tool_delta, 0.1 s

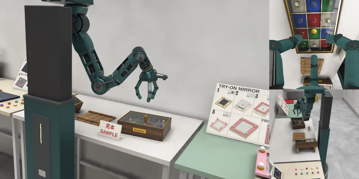R 87 347 1303, 1 100 0, -79 1 -62, 60, tips 0 -38 153, 33 19 152, -33 19 153. Base. Camera 538, 1 23 97, 100 -6 0

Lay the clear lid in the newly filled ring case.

R500500491499499504501t500499500i500500500m500500500
